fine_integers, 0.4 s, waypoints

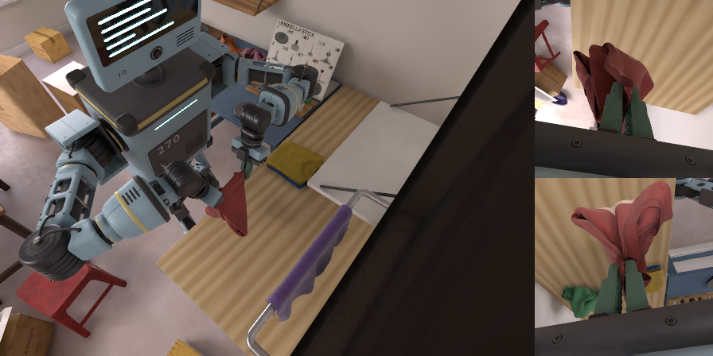R 366 -90 1079, -1 37 -93, -100 -2 0, 6. L 362 41 1062, 1 -37 -93, 100 4 0, 5. Base. Camera 813 -346 1854, -39 43 -81, 77 63 -4
36627,-8959,107893,-20375,19962,3900,638,36209,4107,106197,19707,20494,-3807,544,0,0,0

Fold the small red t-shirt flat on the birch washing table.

36623,-8996,107905,-20365,19965,3898,686,36203,4081,106210,19727,20472,-3802,0,0,-8,-1
